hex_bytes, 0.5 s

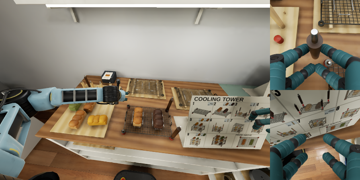R 509 350 165, 6 99 16, 95 0 -31, 27, tips 19 -22 131, 19 21 131, -19 21 131, -19 -21 131. L -92 453 409, 6 77 64, 100 0 -10, 14, tips 19 15 131, 19 -15 131, -19 -6 128, -19 6 128. Base. Head 6 44. Camera 1432, 0 69 72, 100 0 0

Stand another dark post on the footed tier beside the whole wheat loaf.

800804802800800800C3780080080080080080080080080080080080079C8BF819800800800FF7800800800800800800800800800800800800800800800800800
